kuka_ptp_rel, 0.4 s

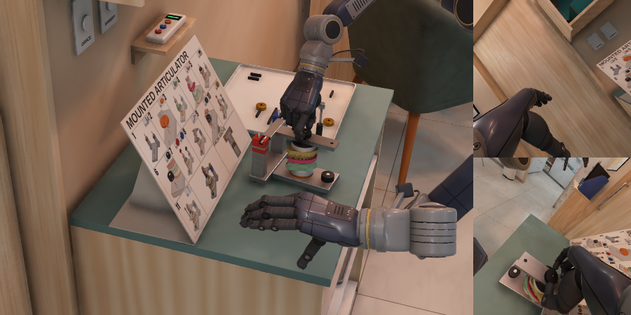R joints 60 93 -114 103 112 -34 -38, 439 -168 118, 0 0 -100, 42 91 -1, 17, tips 17 25 107, 17 68 108, 6 45 63, -10 43 56, -22 42 51. L joints 9 39 50 101 45 -94 -57, 532 386 278, 65 -17 -74, -72 19 -67, 96, tips 15 12 123, 21 -106 124, 4 -106 125, -13 -107 122, -28 -104 102. Torso joints 561. Base. Camera 618 1324 1054, -2 -83 -56, -100 0 3

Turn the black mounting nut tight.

R: PTP_REL {A1 -9.79, A2 -7.52, A3 9.15, A4 -17.89, A5 10.61, A6 -32.46, A7 -42.59}
R: GRIP(23.1)
R: SET_thumb({thumb_x -0.4, thumb_y -2.5, thumb_z 0.0})
R: SET_index({index_x -0.7, index_y 4.1, index_z 0.1})
R: SET_middle({middle_x 0.0, middle_y -0.5, middle_z 6.3})
R: SET_ring({ring_x 0.3, ring_y -1.6, ring_z 5.1})
R: SET_little({little_x 0.1, little_y -1.0, little_z 4.0})
L: PTP_REL {A1 0.07, A2 0.05, A3 0.00, A4 -0.02, A5 0.01, A6 -0.06, A7 0.01}
